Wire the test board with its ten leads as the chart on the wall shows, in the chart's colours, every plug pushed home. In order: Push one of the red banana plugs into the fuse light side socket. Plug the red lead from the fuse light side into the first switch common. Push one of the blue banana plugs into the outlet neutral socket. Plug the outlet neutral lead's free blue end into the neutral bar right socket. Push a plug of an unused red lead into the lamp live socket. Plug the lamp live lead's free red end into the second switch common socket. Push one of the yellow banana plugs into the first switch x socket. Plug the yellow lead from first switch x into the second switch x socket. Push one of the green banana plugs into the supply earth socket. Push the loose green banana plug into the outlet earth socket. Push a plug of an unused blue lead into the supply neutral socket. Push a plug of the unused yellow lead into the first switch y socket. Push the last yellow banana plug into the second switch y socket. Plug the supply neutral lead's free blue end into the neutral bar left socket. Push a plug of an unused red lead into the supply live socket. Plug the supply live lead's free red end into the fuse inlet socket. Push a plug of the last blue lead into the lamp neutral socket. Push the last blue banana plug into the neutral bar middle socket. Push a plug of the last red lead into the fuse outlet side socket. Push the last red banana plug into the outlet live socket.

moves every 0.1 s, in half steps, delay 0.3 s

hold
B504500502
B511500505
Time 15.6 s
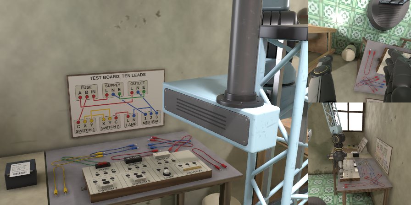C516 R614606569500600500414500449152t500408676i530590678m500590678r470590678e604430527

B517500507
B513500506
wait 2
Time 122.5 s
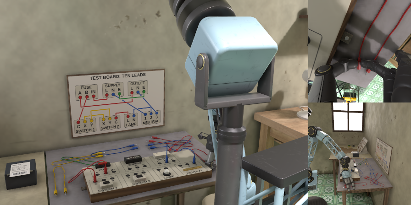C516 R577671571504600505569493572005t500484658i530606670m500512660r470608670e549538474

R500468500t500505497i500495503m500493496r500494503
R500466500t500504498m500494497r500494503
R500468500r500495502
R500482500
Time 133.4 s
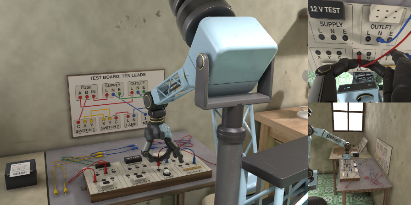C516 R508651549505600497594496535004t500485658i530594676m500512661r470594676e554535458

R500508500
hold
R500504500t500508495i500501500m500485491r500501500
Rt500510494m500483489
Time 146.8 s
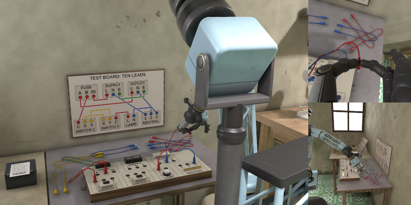C516 R545637606482582555589490545004t500484659i530595676m500511661r470594676e558535462

R499550501
R503550500
R501544499
R501534499
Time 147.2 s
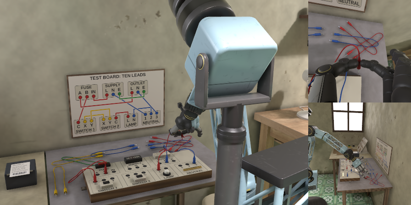C516 R538645611485576563593490535004t500484659i530595676m500511661r470594676e552536467

R501522499
hold
hold
hold
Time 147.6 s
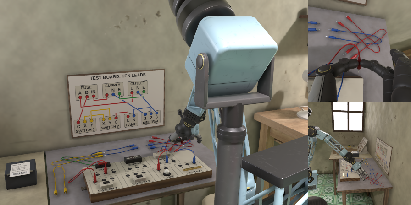C516 R538653611485576563593489535004t500484659i530595676m500511661r470594676e551537472

R500506494501500501500t500508495m500486492
R503512489504500502500t500507496m500488493
R506516486504500502500t500506496m500490494
R507514485504500502500t500505497m500491495
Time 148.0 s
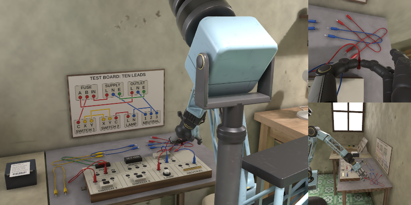C516 R538655611485576563593489535004t500484659i530595676m500511661r470594676e551537472

R506512486m500492495
R506508486t500504497
R500502492496498498500m500493496
R500498494492500497500
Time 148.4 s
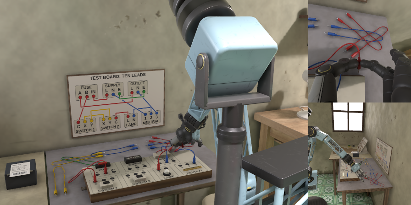C516 R539658609484574566593489534004t500484659i530595676m500511661r470594676e556537472

R497496497487500495500t500504498r500501500e473504498
R500496497486502494500i500501499
R503494497483502494500i500502499m500494497r500502499
R500492497478502491500r500502499
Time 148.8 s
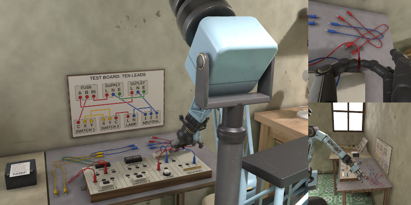C516 R539658607484575564593490535004t500484658i530595676m500511661r470594676e555537471

R502492496472504488500i500503499r500502499
R500492497469504488500r500502499e456514523
R502492496469504488500r500502499
R503492497468504486500
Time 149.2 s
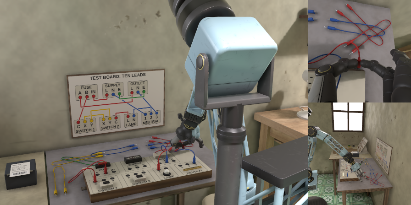C516 R539657606488583555593490535004t500484659i530596675m500511661r470596675e549538471

R499494496468504486500
R499494496468504486500
R502496496466504488500
R502496496468502489500i500501499r500501500
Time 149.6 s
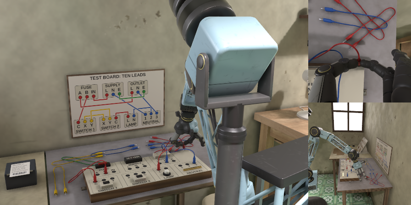C516 R540655605498594534593489535004t500484659i530599675m500511661r470598674e538542478

R500498497468502489500
R500498494468502489500
R499500496466504488500
R502500496466504488500
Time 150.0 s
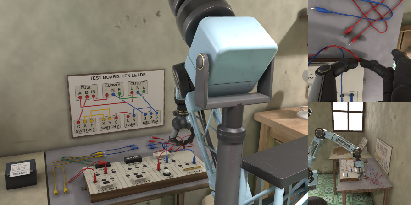C516 R541654603506599515593489534004t500484659i530599674m500511661r470599674e532546485

R502502496471502489500
R500502497
R501500499493500498500
hold
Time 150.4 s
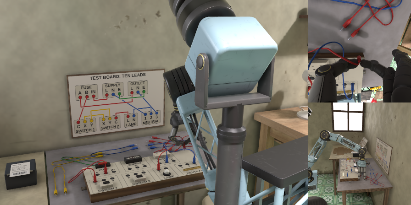C516 R541654602514599493593489534004t500484659i530600674m500511661r470600674e525553496

hold
hold
hold
Rt500507496i500504498m500488493r500503498
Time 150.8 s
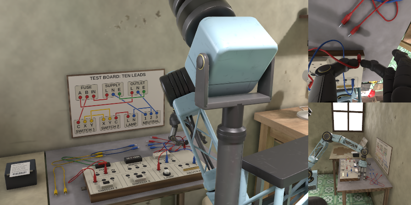C516 R541654601516598486593490535004t500484659i530600674m500512661r470600674e523556500

R499498501t500512493m500481488
R499492501t500515490i500500501m500476483r500500499
R498484504i500496502r500496502
R498466504t500516490i500494503r500495502
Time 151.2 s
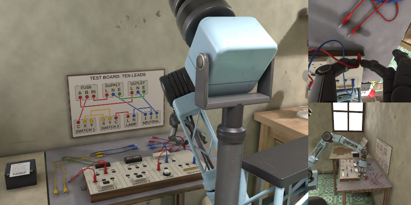C516 R541654601516598485593490535004t500484659i530601673m500512661r470601673e524556500

R497450506r500496502
R496434501i500497501r500497502
R492426494
R478432474500498500500
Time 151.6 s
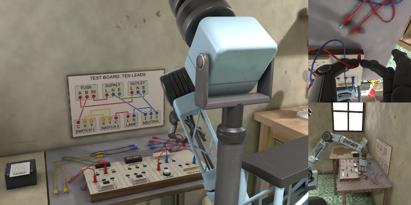C516 R541649602516598486593490535004t500484659i530598675m500512661r470597675e524556500

R463446452501496501500
R448470436500494503500
R441482429498494504500i500499501m500475483r500499500
R438494426498494504500
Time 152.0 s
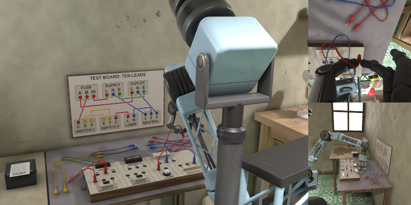C516 R537635597516598487593490536004t500484659i530595676m500512661r470596676e527551493

R438496423500494503500
R438498423500494506500
R438500423498492504500
R440500425498492504500e544474453
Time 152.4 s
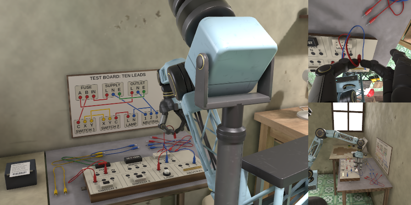C516 R525633583514598488591492540004t500484659i530595676m500512661r470594676e530545479

R437500425498492504500e555476462
R440498425500494506500e553478463
R440500425500494506500e546482464
R438502423500494506500e536486468
